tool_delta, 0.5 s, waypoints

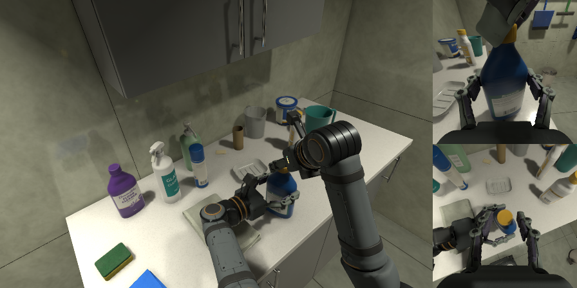R 141 438 470, -15 77 63, 97 0 24, 50. L 145 524 479, 84 9 53, 53 0 -85, 81. Camera 631, -5 60 80, 100 8 0

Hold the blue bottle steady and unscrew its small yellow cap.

R502500502501500500450 L499499500499499500491
